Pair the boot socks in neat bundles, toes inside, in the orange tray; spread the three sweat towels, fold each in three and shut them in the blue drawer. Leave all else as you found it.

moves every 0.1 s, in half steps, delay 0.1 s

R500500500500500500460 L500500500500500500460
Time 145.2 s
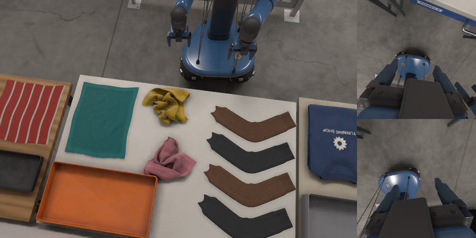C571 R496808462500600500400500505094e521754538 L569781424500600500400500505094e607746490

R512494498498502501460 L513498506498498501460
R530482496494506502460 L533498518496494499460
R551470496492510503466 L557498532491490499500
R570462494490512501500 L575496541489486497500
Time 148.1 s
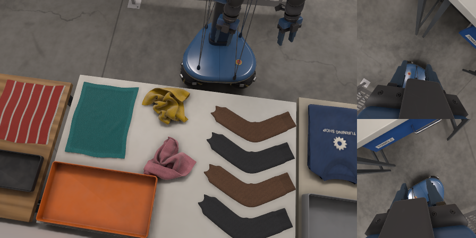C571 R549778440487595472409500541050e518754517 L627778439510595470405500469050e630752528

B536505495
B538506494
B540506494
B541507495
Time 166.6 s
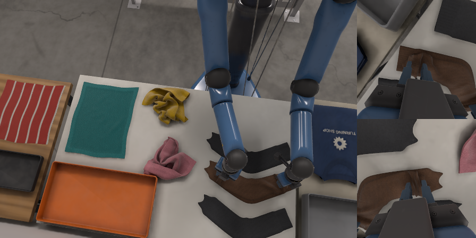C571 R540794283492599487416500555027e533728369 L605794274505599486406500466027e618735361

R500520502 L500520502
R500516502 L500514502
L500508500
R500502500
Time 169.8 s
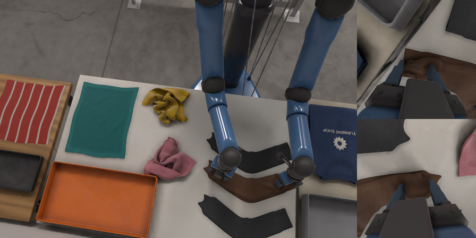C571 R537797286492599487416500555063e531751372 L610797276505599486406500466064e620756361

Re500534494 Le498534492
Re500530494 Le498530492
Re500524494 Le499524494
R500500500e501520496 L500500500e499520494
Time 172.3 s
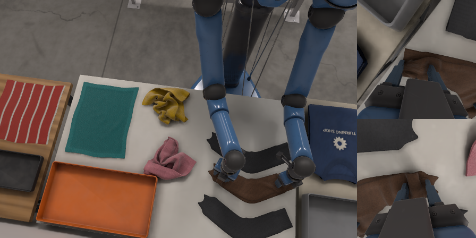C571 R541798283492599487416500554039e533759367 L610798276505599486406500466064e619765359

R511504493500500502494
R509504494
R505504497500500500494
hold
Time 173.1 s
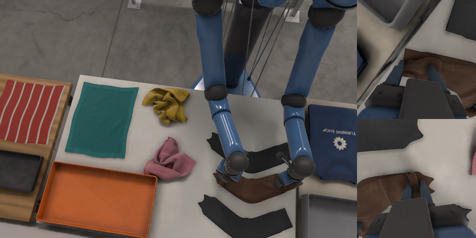C571 R543798282491599487416500554016e534757366 L610798276505599486406500466064e620765359

R499504502500500500494
hold
R498504500500500500497
hold
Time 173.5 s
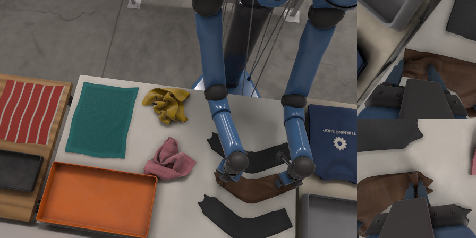C571 R543798282492599486416500554008e534757367 L610798276505599486406500466064e620765359

R498504500500500500497
hold
hold
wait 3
R502496500500498502500 L500494500498500500500
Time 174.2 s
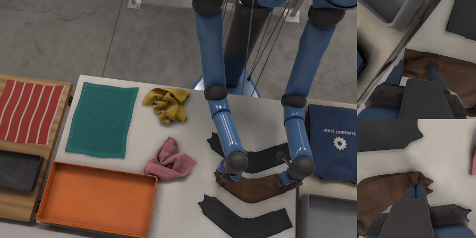C571 R543798282492599486416500554007e534757367 L610797276505599485406500466064e619765359

R505486497499496502500 L500486500496500499500
R509474494497494503500 L502480500495500497500
R514464490495492503500 L502474501495500497500
R520464489493490504500 L506472500494500500500
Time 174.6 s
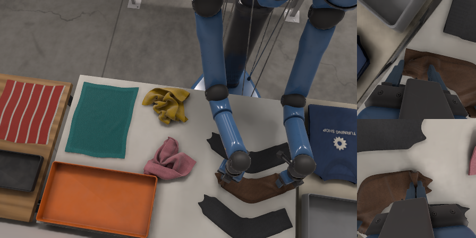C571 R545792280490598483413500550007e536756366 L610793276507598482406500466064e619766359

R524468488493488506500 L510474500492502502500
R527472485495488505500 L516476500493502504500
R531476484495488505500 L523478501495502505500
R533480484495488505500 L527482501495502505500
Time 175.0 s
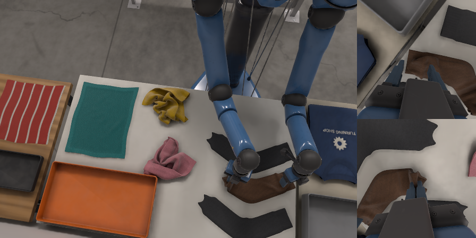C571 R551787277488597479410498543007e540753364 L613788276504597477406496467064e621767360

R533482484495488505500 L530484503493504506500
R535486483495488505500 L528486503493504506500
R535492483496488507500 L525488502495502505500
R535498485496488507500 L521490501497502505500
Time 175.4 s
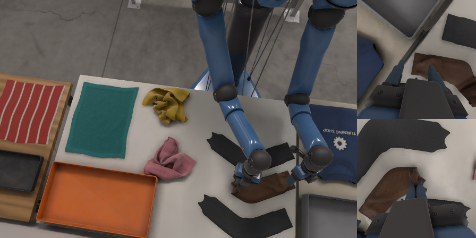C571 R558784273485595474406495535007e544749362 L620785276499596472405490470064e625768361

R535502485498488507500 L517492502497504505500
R533510485498490507500 L515494501498504507500
R536512487498490507500 L513496501498502507500
R533518490498490509500 L511498501499502504500
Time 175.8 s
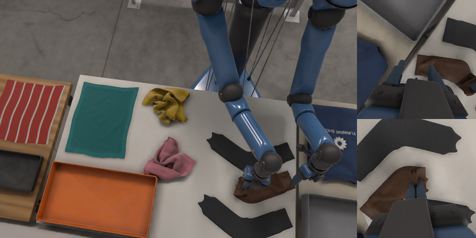C571 R567786270482594471404489526007e549745361 L623784276493595470405485473064e628769362

R531520490496490509500 L508498500499502504500
R525528492498492507500
R517532496500496506500 L502500501
R512526497501496504500
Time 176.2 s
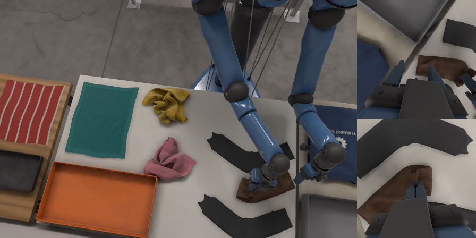C571 R572792268478592469404484522007e554742360 L624783276491595470405483473064e629769362

R506518499
R502508501 L500498500
R500502502
hold
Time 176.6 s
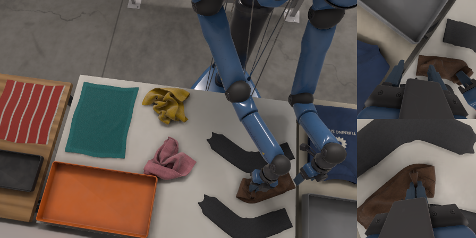C571 R573794268478592469404484521007e554741360 L624783276492595470405483473064e629769362

hold
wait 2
R512500497499500502540
R522500497499500502540
R528496495498500500540
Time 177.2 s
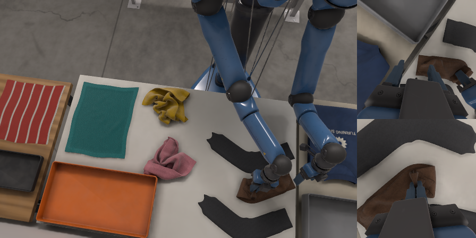C571 R576794268477592468404483522011e556738359 L624783276492595470405483473064e629769362

R526498496498500499540
R526496496496498499530
R526496498
R526494498496500501500
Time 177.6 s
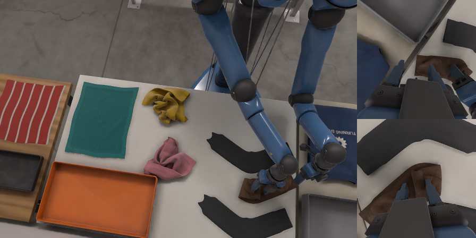C571 R582794267477591466404484521048e559734358 L624783276492595470405483473064e629769362

R522492499496500501500
R518486500496500501500
R512478499496500501500
R506474500
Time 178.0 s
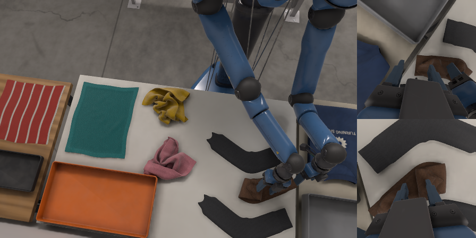C571 R585790266476590463404484522048e562732358 L624783276492595470405483473064e629769362

R502474501498500500500
R500484500
hold
hold
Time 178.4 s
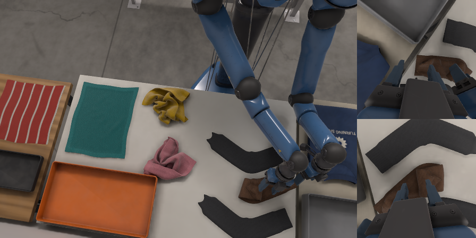C571 R585787266476590463404484522048e562732359 L624783276492595470405483473064e629769362

hold
R485488499497502497503 L500500500500502500490
R471474499497502495500
R454466499496502493500 L496500501500500498500
R441462496494502491500 L494500501501498498500
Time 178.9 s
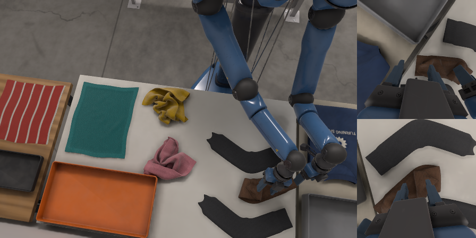C571 R579782266479590461404488524048e557739360 L624784276492595470405484474064e629769362

R430474493494502491500 L492502500503498497500
R428486491494504491500 L487504499503498495500
R425494488492504494500 L482506500506498492500
R424498484493504496500 L475508500508498492500
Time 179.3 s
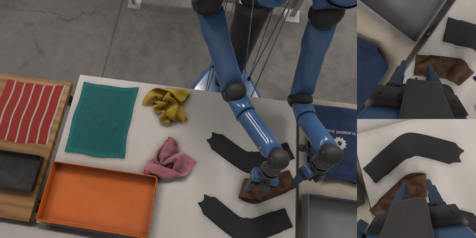C571 R563778264484589457404495526051e547748362 L621785276496596473405488472054e627768361

R423500482493502498500 L469510499509498494500
R425500481493502498500 L465514500509498494500
R425500481493504498500 L465522500508498492500
R428502483492506500500 L467528500509498494500
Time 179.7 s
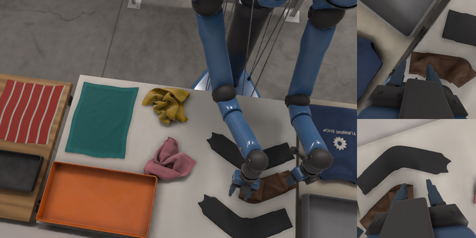C571 R548778260485587453404499528051e539751362 L615788276501598479405495470054e622766359

R444506489494506500500 L475530498509498496500
R465506492494506501500 L483528498505500497500
R484502496 L492518500
L499506502502500500500
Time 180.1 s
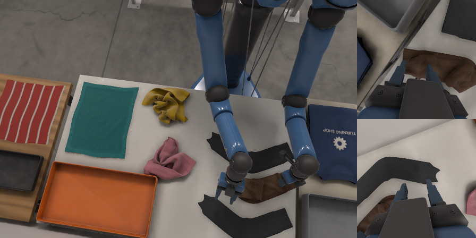C571 R538780258483585450405500532051e535753363 L610794276505599484405500469054e620765358

hold
hold
hold
hold
L502504500
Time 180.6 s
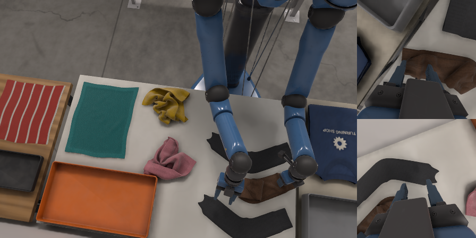C571 R538780258482585450405500532051e535753363 L610794276505599485405500469054e620765358

L502508500
L500514500
L500518500
L500514500
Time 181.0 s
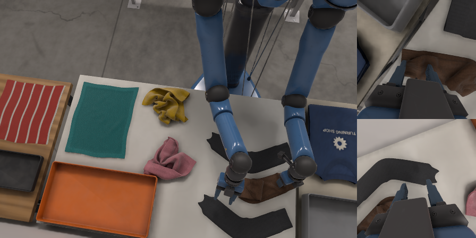C571 R538780258482585450405500532051e535753363 L610797276505599485405500469054e620766359

L500508498
L500504500
hold
hold
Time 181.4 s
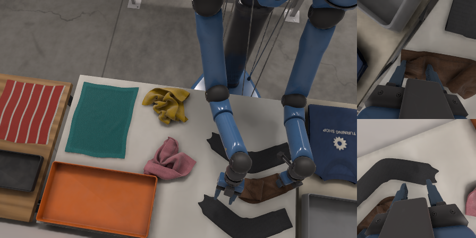C571 R538780258482584450405500532051e535753363 L610798275505599485405500469054e620766359

L496504499500500500494
L491502498
L489502497
L489504497
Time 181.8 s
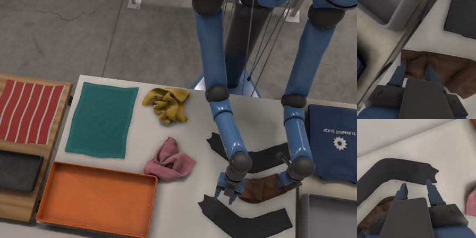C571 R538780258482585450405500532051e535753363 L608798275505599485405500469048e619765358

L489502499500500500494
L489502499
L489504497500500500494
L489502497
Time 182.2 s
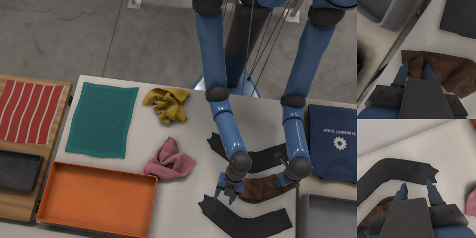C571 R538780258482585450405500532051e535753363 L606798274505599485405500469036e618765358

L491502496500500500494
L491504496
L493502498500500500494
hold
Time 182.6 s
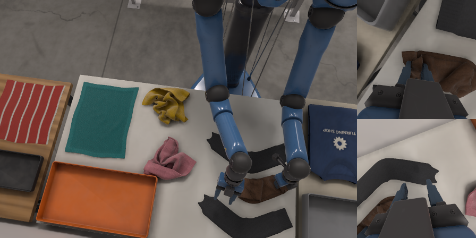C571 R538780258482585450405500532051e535753363 L604798274505599485405500469024e617764357

L500504500500500500494
hold
L500502502500500500494
hold
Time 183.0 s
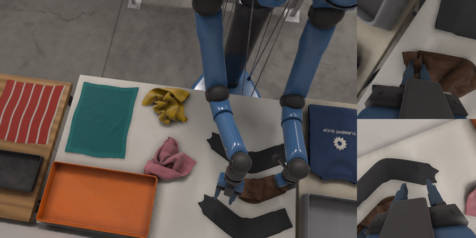C571 R538780258482585450405500532051e535753363 L604798274504599485405500469013e617764357

L500504500500500500496
hold
L500502500500500500497
hold
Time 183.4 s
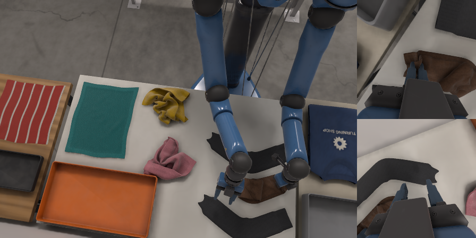C571 R538780258482584450405500532051e535753363 L604798274504599485405499469008e617764357

hold
R494498501 L498492499498502499500
R488496503 L493480498495504497500
R479494505 L487468497493506498500
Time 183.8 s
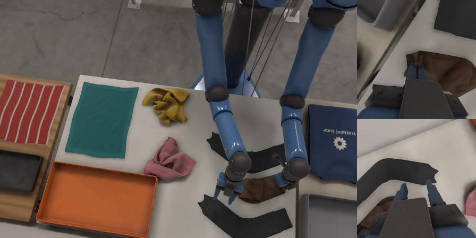C571 R536779258482585450405500533051e534753363 L604796273505598483404500470008e617764357

R471492507 L480460495489508497500
R466492511 L473460492490510492500
R463492509 L469466491493512489500
R461492508 L465472490495514489500
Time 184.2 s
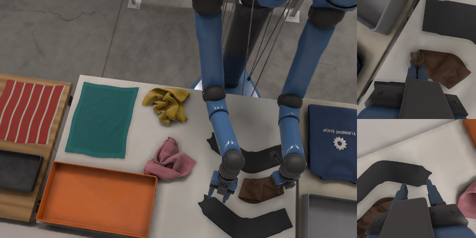C571 R528777260482584449405500532051e531755364 L597787271509596475402504479008e613763357

R459492508 L463476491495514489500
R457492511 L461482491495512487500
R455492511 L459490492495512487500
R453492512 L459496492497514486500
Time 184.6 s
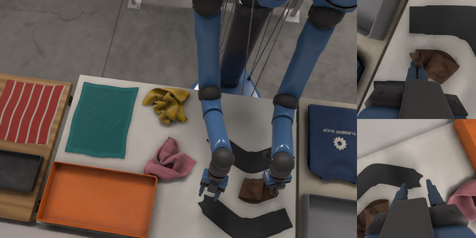C571 R520776262482585450405500532051e526757365 L589784269515595471402512487008e607760355

R456494513 L461502493501516485500
R458494513 L462508495502516485500
R459496510 L462512495501516485500
R469496508 L462518497502514483500
